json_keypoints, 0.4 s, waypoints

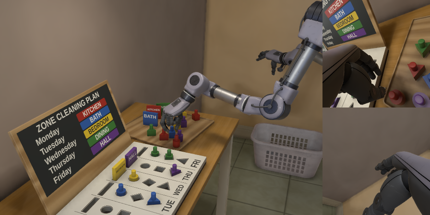R 482 -303 211, 52 -44 -73, 82 1 57, 96, tips 15 -12 123, 26 105 124, 5 106 125, -16 106 122, -40 102 103. L 488 489 101, 0 0 -100, -50 -86 0, 25, tips 15 -27 124, 22 -67 126, 5 -67 125, -11 -40 66, -27 -38 60. Base. Camera -393 1502 745, 63 -68 -38, -73 -68 0
{"right": {"points": [419.9, -250.1, 299.4, 434.3, -303.5, 178.1, 529.5, -302.6, 244.5], "thumb": [15.0, -12.1, 123.1], "index": [25.9, 105.4, 124.4], "middle": [5.0, 106.3, 125.3], "ring": [-16.1, 106.2, 121.7], "little": [-39.7, 102.0, 103.2]}, "left": {"points": [487.6, 488.6, 220.6, 476.2, 469.5, 100.5, 498.9, 508.6, 100.7], "thumb": [14.6, -26.6, 124.0], "index": [22.2, -66.9, 125.6], "middle": [5.0, -66.7, 125.3], "ring": [-11.3, -40.1, 65.7], "little": [-27.1, -37.7, 59.6]}, "base": [0.0, 0.0, 0.000]}

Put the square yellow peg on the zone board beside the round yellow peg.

{"right": {"points": [420.0, -250.2, 299.5, 434.4, -303.3, 178.1, 529.5, -302.5, 244.5]}, "left": {"points": [579.5, 349.3, 212.5, 564.8, 332.6, 92.4, 593.6, 367.4, 92.6], "thumb": [14.6, -26.7, 124.0], "index": [22.3, -66.7, 125.6], "middle": [5.0, -67.0, 125.2], "ring": [-11.5, -40.1, 65.0], "little": [-27.3, -37.3, 58.8]}, "base": [0.1, 0.0, 0.000]}
